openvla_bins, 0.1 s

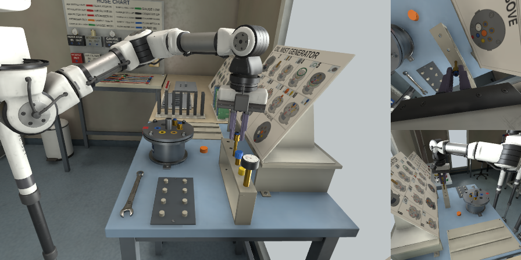R 108 12 567, -5 92 40, 97 13 -18, 14. Camera 1237, 5 -92 -40

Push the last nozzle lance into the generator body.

128 116 123 128 128 128 1
